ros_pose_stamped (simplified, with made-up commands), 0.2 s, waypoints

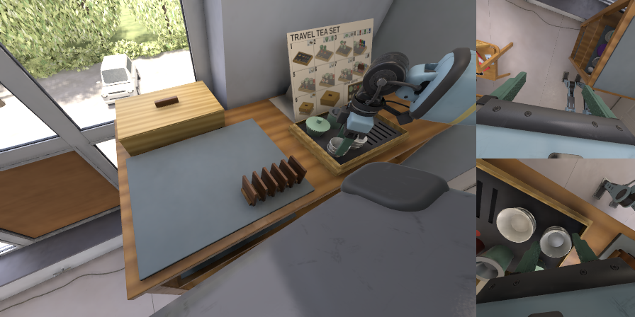R 356 -492 63, -1 -1 -100, -60 80 0, 63. L 445 380 293, 0 0 -100, 0 -100 0, 110. Base. Head -30 51. Camera 195 -38 440, 55 -32 -78, -50 -87 0
right_pose: {position: {x: 0.3561, y: -0.4923, z: 0.0630}, orientation: {x: 0.315, y: -0.949, z: 0.001, w: 0.006}}
right_gripper: {position: 0.0631}
left_pose: {position: {x: 0.4448, y: 0.3804, z: 0.2927}, orientation: {x: 1.000, y: 0.000, z: 0.000, w: 0.001}}
left_gripper: {position: 0.1100}
base: {forward: 0.0000, left: 0.0000, turn_left: 0.000}
head: {pan: -0.523, tilt: 0.887}

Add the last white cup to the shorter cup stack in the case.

right_pose: {position: {x: 0.3561, y: -0.4924, z: 0.0629}, orientation: {x: 0.315, y: -0.949, z: 0.001, w: 0.006}}
right_gripper: {position: 0.0682}
left_pose: {position: {x: 0.4448, y: 0.3804, z: 0.2927}, orientation: {x: 1.000, y: 0.000, z: 0.000, w: 0.000}}
base: {forward: 0.0000, left: -0.0002, turn_left: 0.000}
